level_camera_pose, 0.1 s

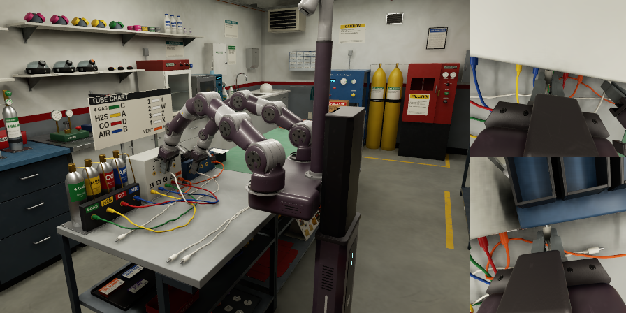R -224 559 1678, -34 92 20, 50 0 86, 15. L -335 488 1489, -30 91 27, 50 -9 86, 14. Base. Camera 623, -1 28 96, 100 2 0
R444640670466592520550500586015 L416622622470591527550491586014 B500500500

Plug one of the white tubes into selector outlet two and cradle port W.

R442639671464591521550500586000 L414622624469591528550490586000
